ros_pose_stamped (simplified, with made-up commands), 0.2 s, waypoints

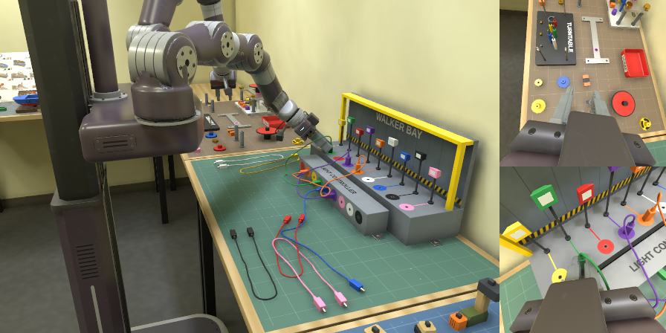R 583 121 97, 68 -32 -65, -43 -90 0, 12. L 346 559 186, 16 60 -78, 97 -23 3, 36. Base. Camera -2 -980 531, 26 89 -38, 96 -28 -1
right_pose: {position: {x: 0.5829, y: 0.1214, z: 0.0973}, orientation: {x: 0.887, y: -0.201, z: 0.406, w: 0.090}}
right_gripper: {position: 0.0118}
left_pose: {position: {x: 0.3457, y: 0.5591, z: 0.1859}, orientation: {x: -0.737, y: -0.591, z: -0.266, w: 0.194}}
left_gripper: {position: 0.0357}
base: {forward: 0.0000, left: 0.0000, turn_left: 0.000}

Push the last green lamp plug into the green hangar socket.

right_pose: {position: {x: 0.5829, y: 0.1222, z: 0.0970}, orientation: {x: 0.890, y: -0.206, z: 0.397, w: 0.092}}
right_gripper: {position: 0.0184}
left_pose: {position: {x: 0.3457, y: 0.5593, z: 0.1863}, orientation: {x: -0.739, y: -0.587, z: -0.269, w: 0.194}}
base: {forward: 0.0004, left: 0.0000, turn_left: 0.000}
